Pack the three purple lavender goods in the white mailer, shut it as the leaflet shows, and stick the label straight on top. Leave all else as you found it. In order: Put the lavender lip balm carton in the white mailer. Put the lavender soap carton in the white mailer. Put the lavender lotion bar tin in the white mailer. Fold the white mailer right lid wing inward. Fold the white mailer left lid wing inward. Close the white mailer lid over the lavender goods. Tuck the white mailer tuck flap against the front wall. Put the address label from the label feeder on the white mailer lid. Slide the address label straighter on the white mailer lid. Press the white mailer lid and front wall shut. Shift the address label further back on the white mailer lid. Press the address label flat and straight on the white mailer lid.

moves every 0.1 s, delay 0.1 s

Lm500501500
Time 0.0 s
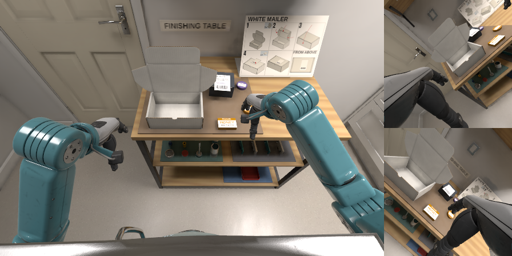C554 R546614340500600500498500600096t515488623i521606624m504606625e589599266 L449608313500600500502500400096t515512623i521394624m504394625e421609244

L488504499500501500500t500494501i500506501m500506500
L470511499500502500500t500489501i500511501m500512500
L457516498500502500500t500492501i500507501m500511500
L453517498500503500500t500494500i500505500m500505500
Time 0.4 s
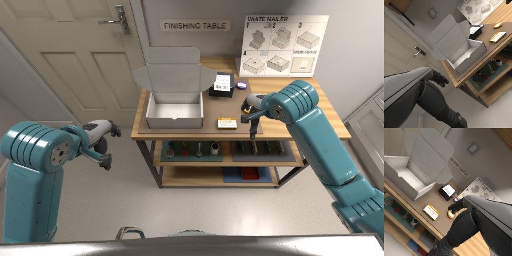C554 R546614340500600500498500600096t515488623i521606624m504606625e589599266 L440611313500600500500500400086t515504624i521403626m504403625e417609240

L454516498500503500500t500496500
L454516498500502500500t500489501i500508501m500502500
L454516497500502500500t500498500i500500499m500501500
L454517497501503500500t500502500i500499500
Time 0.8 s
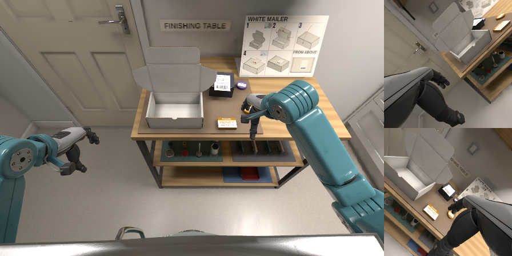C554 R546614340500600500498500600096t515488623i521606624m504606625e589599266 L421618312500600499496499400073t515496625i521409626m504406625e406605228

L454517498501503501500
L454516498500502501500e488490487
L454516498500502500500e489491491
L454517498500503500500e488491493
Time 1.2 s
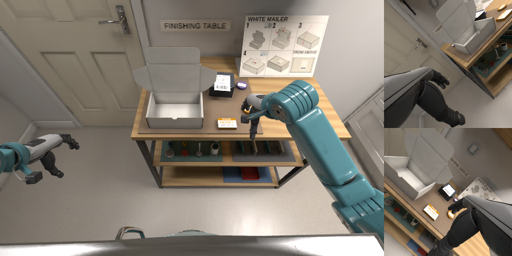C554 R546614340500600500498500600096t515488623i521606624m504606625e589599266 L401625311500600500492500400078t515499625i521406626m504407625e400600220

L465513498
L484505499
hold
hold
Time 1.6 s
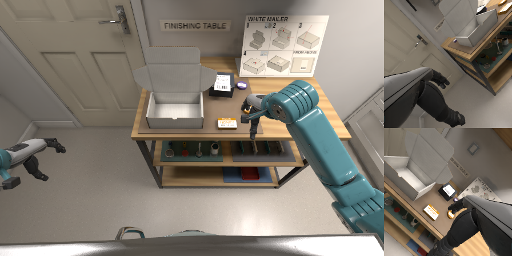C554 R546614340500600500498500600096t515488623i521606624m504606625e589599266 L390629310500600500490500401078t515500625i521406626m504407625e396597218

hold
hold
hold
B500504495
L500500500 B500511488
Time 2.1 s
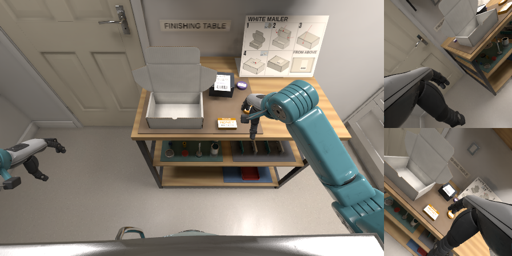C554 R546614340500600500498500600096t515488623i521606624m504606625e589599266 L390629310500600500490500401078t515500625i521406626m504407625e396597218

B500518480
B499525472
B500531464
B500538457
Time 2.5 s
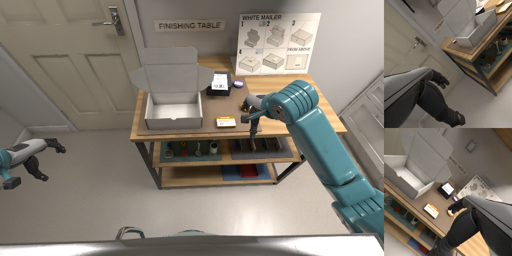C554 R546614340500600500498500600096t515488623i521606624m504606625e589599266 L390629310500600500490500401078t515500625i521406626m504407625e396597218

B500544451
B501549444
B501553438
B501558433
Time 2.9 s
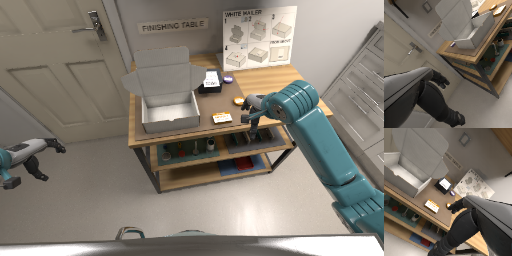C554 R546614340500600500498500600096t515488623i521606624m504606625e589599267 L390629310500600500490500401078t515500625i521406626m504407625e396597218

B502562429
B503565426
B503568423
B502570420
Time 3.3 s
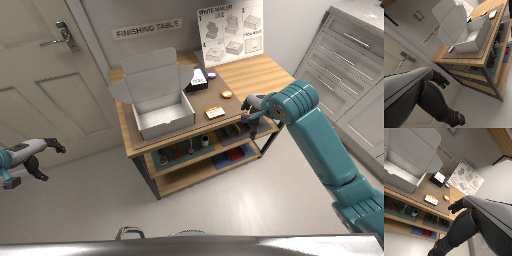C554 R546614340500600500498500600096t515488623i521606624m504606625e589599267 L390629311500600500490500401078t515500625i521406626m504407625e396597218

B502571419
B503571419
B503571419
B503570419
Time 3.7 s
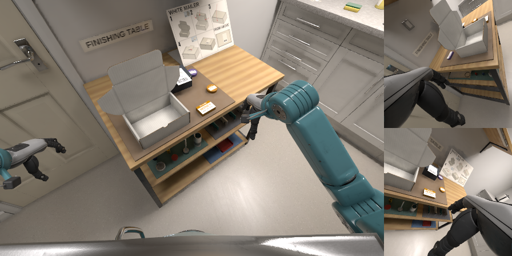C554 R546614340500600500498500600096t515488623i521606624m504606625e589599267 L390629311500600500490500401078t515500625i521406626m504407625e396597219

B503569421
B502567424
B502564427
B502560431
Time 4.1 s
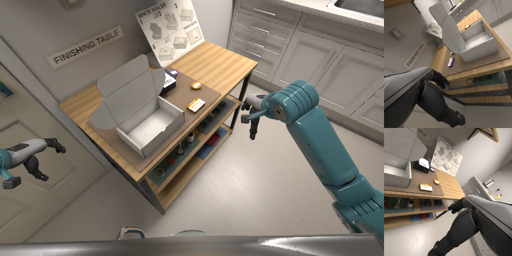C554 R546614340500600500498500600096t515488623i521606624m504606625e589599266 L390629310500600500490500401078t515500625i521406626m504407625e396597218

B501555436
B501551442
B501546448
B500540454
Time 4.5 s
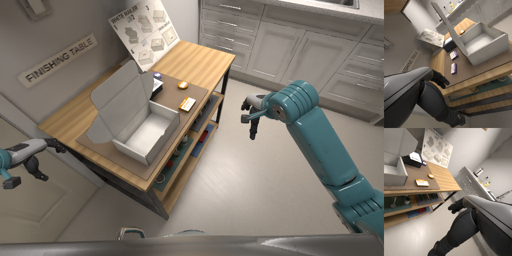C554 R546614340500600500498500600096t515488623i521606624m504606625e587599265 L390629310500600500490500401078t515500625i521406626m504407625e393597220

B500534461
B500528468
B500521476
B499514484
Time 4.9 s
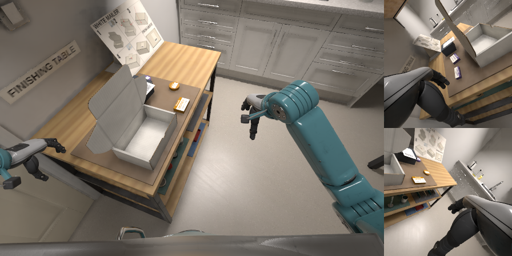C554 R546614340500600500498500600096t515488623i521606624m504606625e589599266 L390629310500600500490500401078t515500625i521406626m504407625e396597218

B499507492
hold
hold
hold
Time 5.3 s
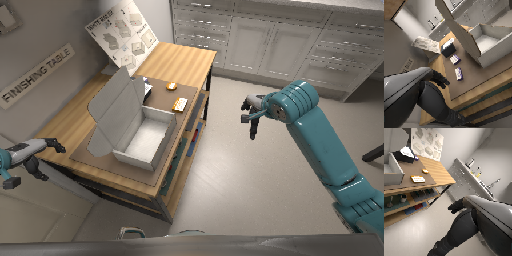C554 R546614340500600500498500600096t515488623i521606624m504606625e589599266 L390629310500600500490500401078t515500625i521406626m504407625e396597218

hold
L501500503500501500500t500502500i500499500m500498500
L507502518500505500500t500508500i500493500m500493500
L513503534500510500500t500510499i500490499m500490500
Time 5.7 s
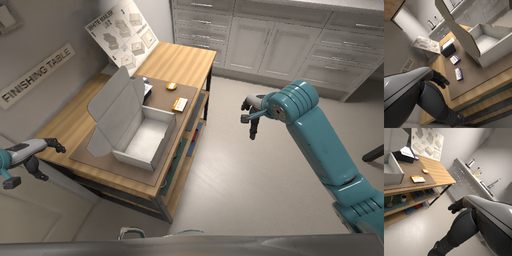C554 R546614340500600500498500600096t515488623i521606624m504606625e589599266 L390629311500600500489500401079t515500625i521406626m504406625e396597219

L516503543500512500500i500493499
L516504544500512500500
L517504544501512500500
L517503543501513500500
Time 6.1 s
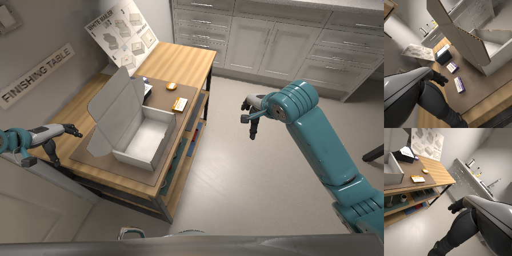C554 R546614340500600500498500600096t515488623i521606624m504606625e589599266 L397631329500600499472499404096t515510624i521396625m504396625e393596240

L517503543501513500500e509497547
L516503541500512500500
L510502526500507500500
L503500509
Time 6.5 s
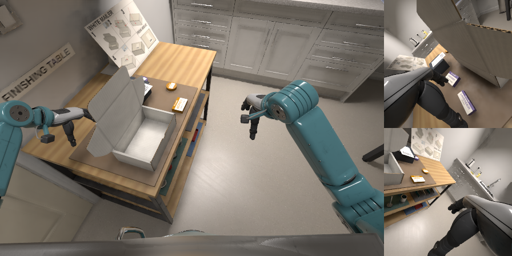C554 R546614340500600500498500600096t515488623i521606624m504606625e589599266 L404632347500600499455499411096t515510624i521396625m504396625e396594257

L501500500501500500500
L500500499
R500501500 L500501500
R500506500e497508499 L500506500e495503499
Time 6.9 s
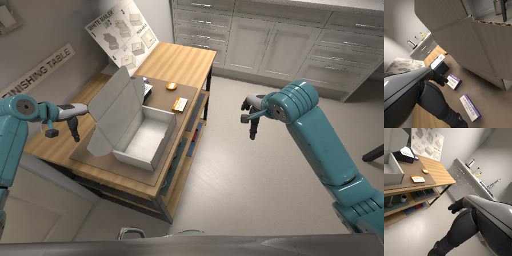C554 R546614340500600500498500600096t515488623i521606624m504606625e589599266 L404632347500600500455500411096t515510624i521396625m504396625e396594257

R500514500e493519498 L500515500e490508498
R500522500e492527498 L499522500e488513498
R500524501e492528498 L499524500e489516498
R500522500e492527499 L500522500e489515498
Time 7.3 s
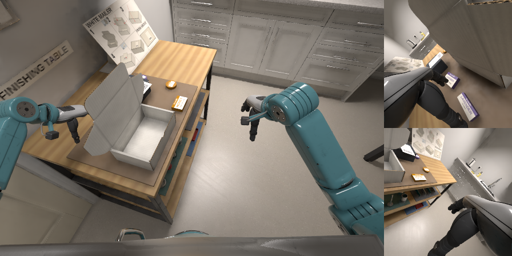C554 R546614338500600500498500600096t515488623i521606624m504606625e587601264 L404633346500600500455500411096t515510624i521396625m504396625e393592256

R500516500e492525501 L501516499e489512499
R500508500e493516501 L500507500e490505499
Re495506500 Le494499500
hold
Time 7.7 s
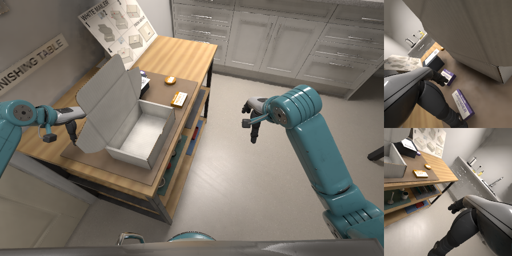C554 R546613336500600500498500600096t515488623i521606624m504606625e584603262 L404632344500600500455500411096t515510624i521396625m504396625e389589253

hold
hold
L500514500t500496501i500502501m500502500
L500525499t500495501i500505501m500505500
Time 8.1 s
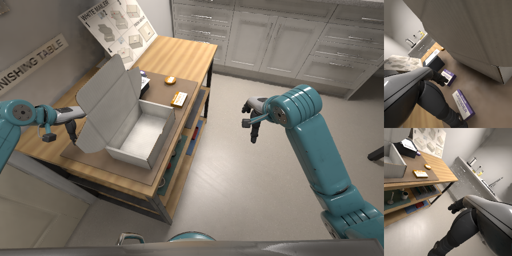C554 R546613336500600500498500600096t515488623i521606624m504606625e583603262 L404632344500600500455500411096t515510624i521396625m504396625e388589253

L500529499i500504500
L500525500t500495500i500504499m500506500
L500519500t500491500i500504499m500510500
L501513500t500490499i500505498m500512500
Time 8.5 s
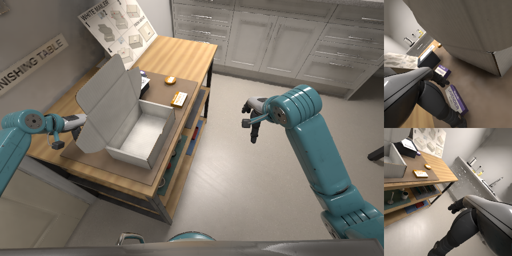C554 R546614336500600500498500600096t515488623i521606624m504606625e583603262 L404644344500600500455500411084t515503625i521405627m504403625e392592253

L501507500t500490500i500508499m500512500
L500502500t500499500i500510500m499500500
Lt500495501i500500501m500501500
Lt500487501i500502501m500503500
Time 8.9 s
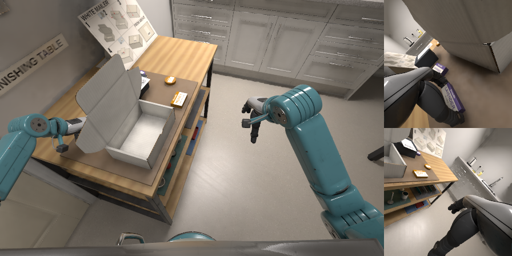C554 R546614336500600500498500600096t515488623i521606624m504606625e583603262 L404646344500600500455500411072t515498624i521412625m504411625e392593253

Lt501481500i500505501m500505500
R500500500 Lt501484500i500507500
L500499500i500508500m500506499
L500485500m500507499
L500467501
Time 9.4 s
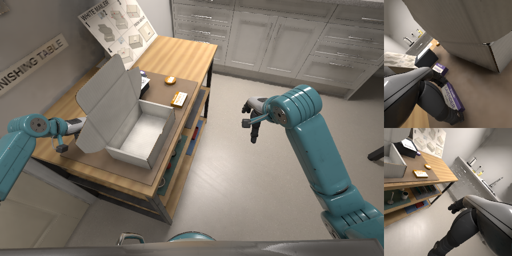C554 R546613336500600500498500600096t515488623i521606624m504606625e583603262 L404646344500600500455500411070t515495625i521410626m504410625e392592252

L502453501500497500500
L504448502500494500500
L505446502500493500500
L506445502500493499500
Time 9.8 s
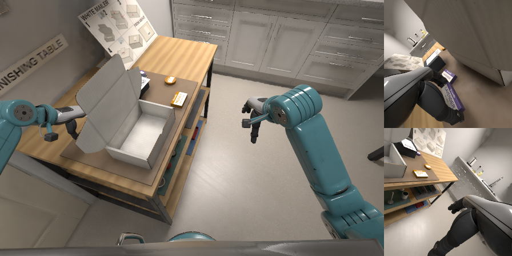C554 R546613336500600500498500600096t515488623i521606624m504606625e583603262 L406626344499600500460500408070t516495625i521410626m504410625e387587253

L508445501500493499500
L510447501499493500500
L512447501499492500500
L514447501500492500500
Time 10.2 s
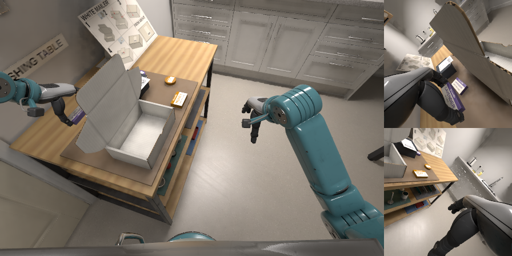C554 R546613336500600500498500600096t515488623i521606624m504606625e583603262 L409605345500600500468500405070t516495625i521410626m504410625e385583257

L517448500500492500500
L520449499500492500500
L525451499500491500500
L529454498500491500500
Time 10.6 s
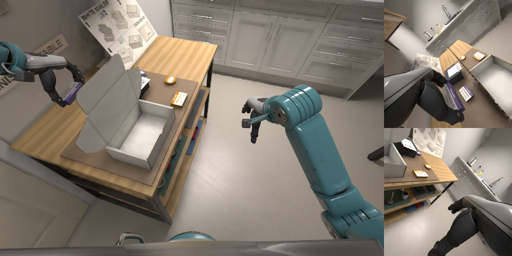C554 R546613336500600500498500600096t515488623i521606624m504606625e583603262 L416583345500600500480500402070t516495625i521410626m504410625e386576268

L536460497499490499500e509473532
L542468496499488499500e506466529
L546486495500485500500e509471526
L548505495500483500500e514481523
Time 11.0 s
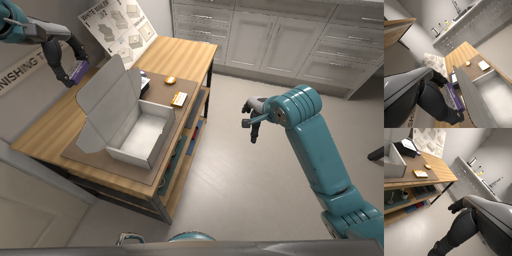C554 R546614336500600500498500600096t515488623i521606624m504606625e583603262 L430566343500600500496500400070t516495625i521410626m504410625e390566282

L544524497500482499500e514490517
L536537498500482499500e514494513
L528546498500481499500t499485499m501506500e512499509
L521550500500481499500e511501508
